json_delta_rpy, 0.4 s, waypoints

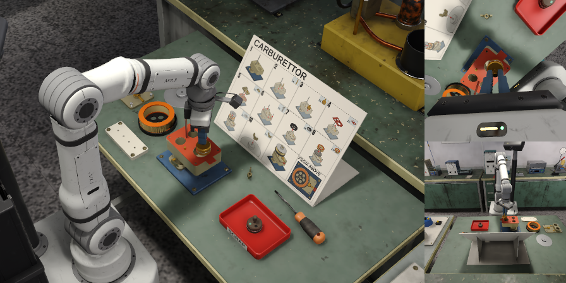R 417 54 160, -1 -1 -100, -67 -74 2, 11. Base. Camera -185 -829 1292, 40 55 -73, 81 -58 0

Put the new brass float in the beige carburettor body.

{"arm": {"position": {"x": 1.9, "y": 11.3, "z": -6.6}, "rotation": {"roll": 0.3, "pitch": -0.2, "yaw": 0.3}, "grip": 0.00}, "base": {"forward": 0.5, "left": -0.1, "turn_left": 0.0}}
